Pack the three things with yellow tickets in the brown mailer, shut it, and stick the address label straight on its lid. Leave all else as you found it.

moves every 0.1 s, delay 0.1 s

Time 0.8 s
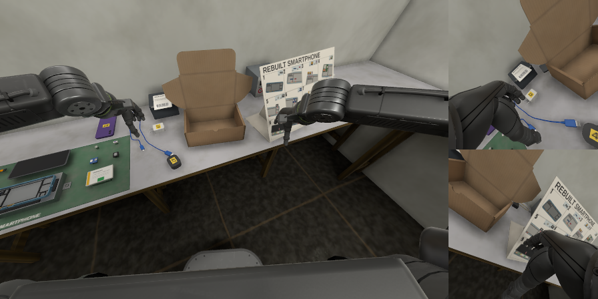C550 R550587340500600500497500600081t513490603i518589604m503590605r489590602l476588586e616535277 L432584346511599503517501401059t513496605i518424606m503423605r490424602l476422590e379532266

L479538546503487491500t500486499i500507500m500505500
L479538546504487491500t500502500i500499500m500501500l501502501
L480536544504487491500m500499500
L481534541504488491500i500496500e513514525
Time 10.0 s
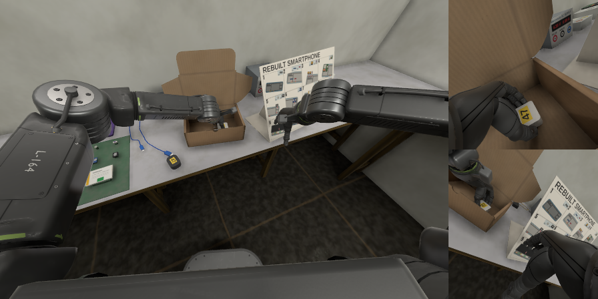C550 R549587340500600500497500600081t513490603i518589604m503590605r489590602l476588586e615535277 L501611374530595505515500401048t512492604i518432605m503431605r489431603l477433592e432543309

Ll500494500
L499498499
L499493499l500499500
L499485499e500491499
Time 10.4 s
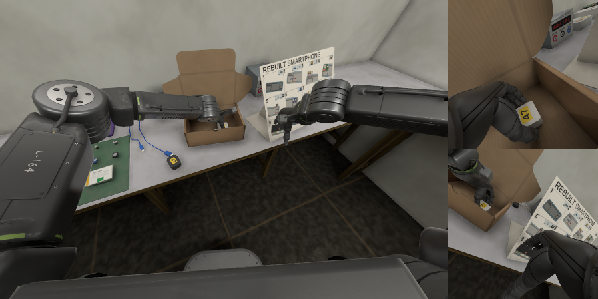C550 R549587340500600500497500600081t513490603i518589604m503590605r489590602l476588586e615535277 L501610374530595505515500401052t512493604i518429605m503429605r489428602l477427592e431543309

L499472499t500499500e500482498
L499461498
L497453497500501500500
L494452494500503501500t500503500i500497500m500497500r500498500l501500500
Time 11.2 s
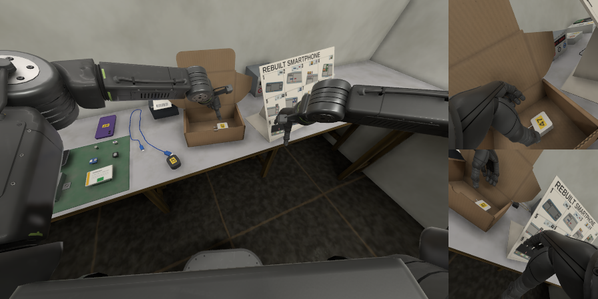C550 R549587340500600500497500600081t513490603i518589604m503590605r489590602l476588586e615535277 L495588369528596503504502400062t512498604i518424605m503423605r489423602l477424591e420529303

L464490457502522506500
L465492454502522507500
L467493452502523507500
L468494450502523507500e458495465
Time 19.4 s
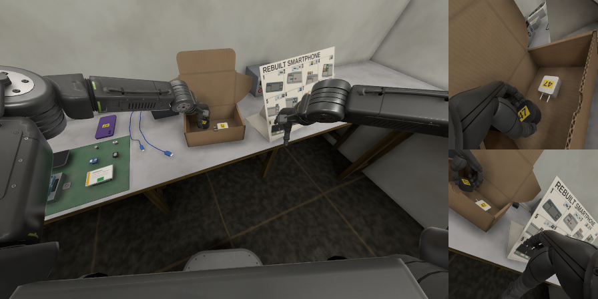C550 R549587340500600500497500600081t513490603i518589604m503590605r489590602l476588586e615535277 L481607371500600500464500407036t513485605i517436605m503436605r490439602l477440591e418538304

L499514498t500483496i500509499m500505499r500503499
L499506499t500494499i500503500m500502500r500501500
Lt500501500i500499500m500499500r500499500l500499500
Lt500501500i500499500m500499500r500498500l500498500
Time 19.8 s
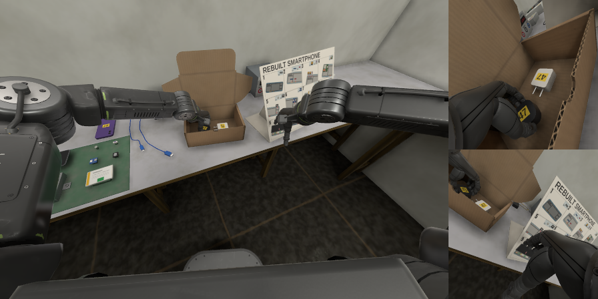C550 R549587340500600500497500600081t513490603i518589604m503590605r489590602l476588586e616535277 L481612371500600500464500407037t513486605i517436605m503436606r489439602l477440591e418540304

Lt500501500i500498500m500498500r500498500l500497500
Lt500502500i500498500m500497500r500497500l500497500
Lt500506500i500495500m500495500r500493500l500493500
Lt500507500i500494500m500494500r500491500l500490500
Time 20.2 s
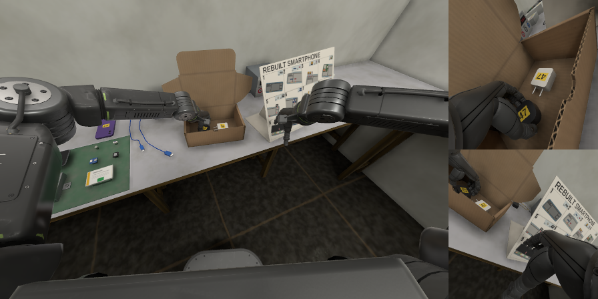C550 R550587340500600500497500600081t513490603i518589604m503590605r489590602l476588586e616535277 L481612371500600500464500407043t513488605i517433605m503433606r489436602l477436592e418540304

Lt500505500i500496500m500496500
Lt500502500l500497500
Ll500499500
L500493499l500499500
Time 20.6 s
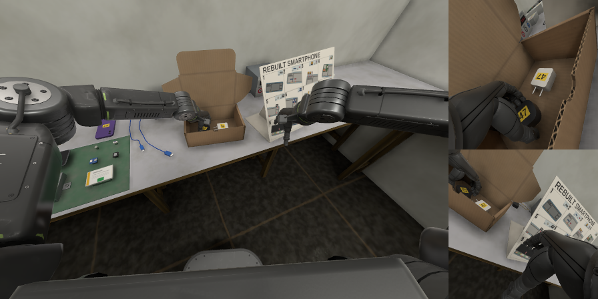C550 R549587340500600500497500600081t513490603i518589604m503590605r489590602l476588586e616535277 L481612371500600500464500407053t513494605i517428605m503428606r489428602l477427592e418540304

L500485499
L500471499l500499500
L499459498
L496451496e494476492
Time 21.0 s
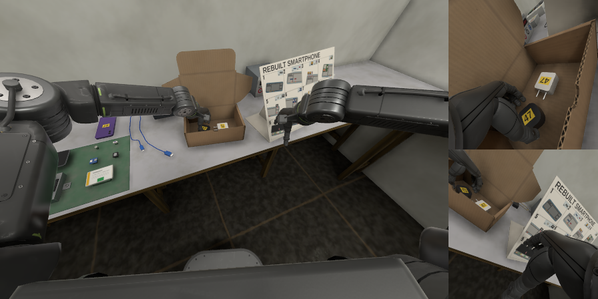C550 R549587340500600500497500600081t513490603i518589604m503590605r489590602l476588586e616535277 L481604371500600500464500407053t513494605i517428605m503428606r489428602l477426592e417536303

L490450493t500503500i500497500m500497500r500497500l500497500e490475489
L478457486t500508500i500491500m500491500r500491500l500493498e479477482
L465466479t500513499i500489500m500486499r500486500l500490495e468483476
L452477473t500514498i500489499m500486499r500486499l500493497e458489469
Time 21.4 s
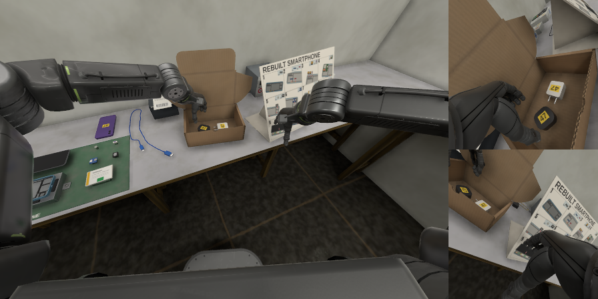C550 R549587340500600500497500600081t513490603i518589604m503590605r489590602l476588586e615535277 L475589367500600501464501407069t513501605i518420606m503419606r489419603l477420590e410528298

L443485470i500493499l500494497
L438492470t500505499i500494499l499494497
L435497472
L433501476
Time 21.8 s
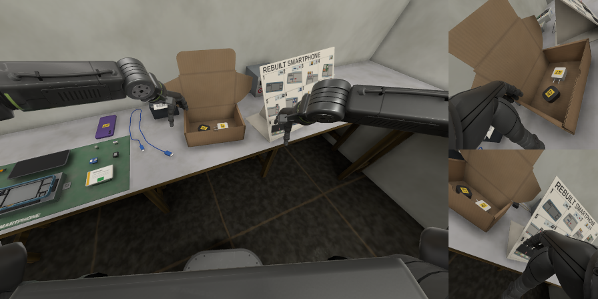C550 R550587340500600500497500600081t513490603i518589604m503590605r489590602l476588586e616535277 L456585359500600501464501407081t513511603i518411604m503411605r489410602l476413586e393528285

L432503480e463513457
L430506484
L430507488
L430509491
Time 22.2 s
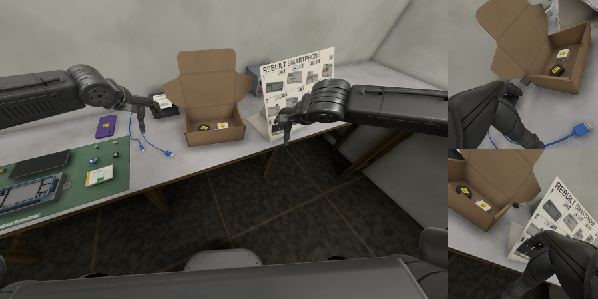C550 R550587340500600500497500600081t513490603i518589604m503590605r489590602l476588586e616535277 L433587354501600501464501407081t513511603i518411604m503411605r489410602l476412586e381533270

L431509493
L433509495
L437507496e491510481
L449505497e494507486
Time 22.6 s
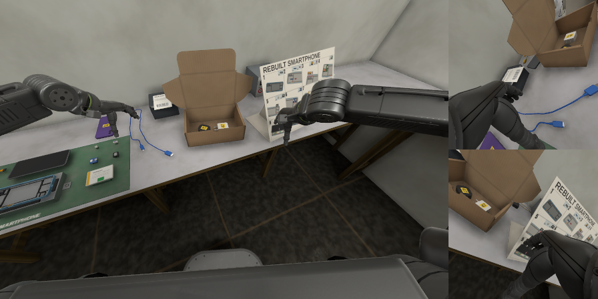C550 R550587340500600500497500600081t513490603i518589604m503590605r489590602l476588586e616535277 L410590353501600500464500407081t513511603i518411604m503411605r489410602l476412586e376540261

L463503498
L479501499
hold
L498500499
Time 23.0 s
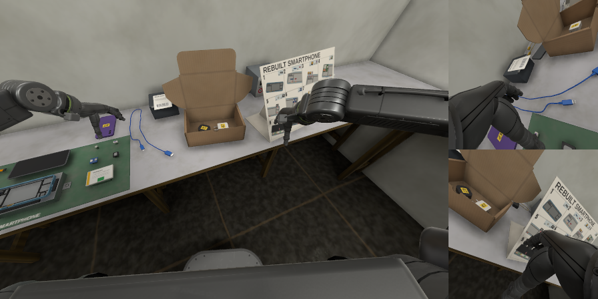C550 R550587340500600500497500600081t513490603i518589604m503590605r489590602l476588586e616535277 L400591353501600500464500407081t513511603i518411604m503411605r489410602l476412586e375541259

hold
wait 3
L502499499
hold
hold
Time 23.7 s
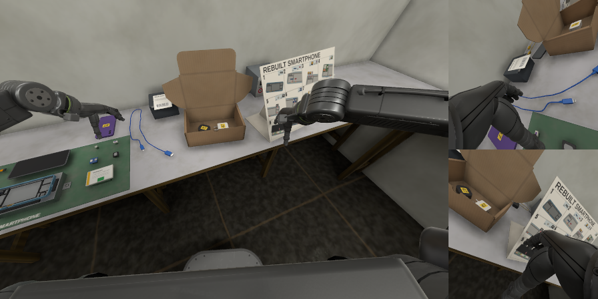C550 R550587340500600500497500600081t513490603i518589604m503590605r489590602l476588586e616535277 L400591353500600500464500407081t513511603i518411604m503411605r489410602l476412586e375541259

hold
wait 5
B500501499
B498508491
L500499499 B495520478
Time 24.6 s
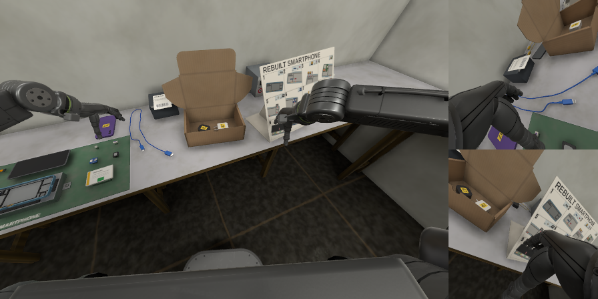C550 R549587340500600499497501600081t513490603i518589604m503590605r489590602l476588586e615535277 L400591353500600500464500407081t513511603i518411604m503411605r489410602l476412586e374541258

B493534464
B491545453
B489553444
B489557439
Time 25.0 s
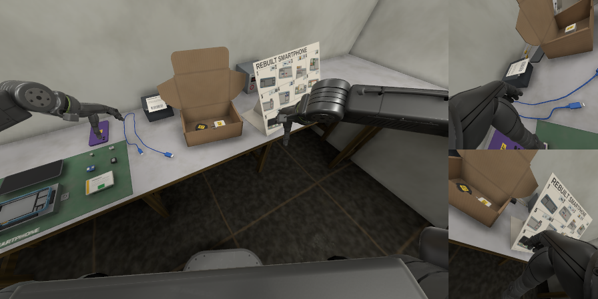C550 R549587340500600500496500600081t513490603i518589604m503590605r489590602l476588586e615535278 L400591353500600500464500407081t513511603i518411604m503411605r489410602l476412586e374541259

B489558438
B490556440
B490551445
B492542455
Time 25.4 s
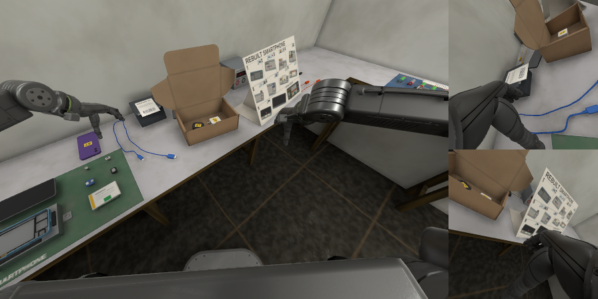C550 R550587340500600500497500600081t513490603i518589604m503590605r489590602l476588586e616535278 L401591353500600500464500407081t513511603i518411604m503411605r489410602l476412586e375541259

B494530467
B496517481
hold
hold
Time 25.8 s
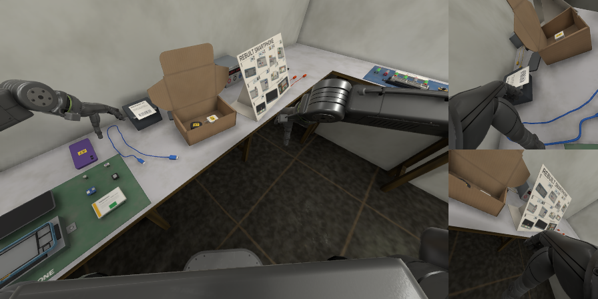C550 R550587340500600500497500600081t513490603i518589604m503590605r489590602l476588586e617535277 L401591353500600500464500407081t513511603i518411604m503411605r489410602l476412586e376541259

hold
hold
hold
hold
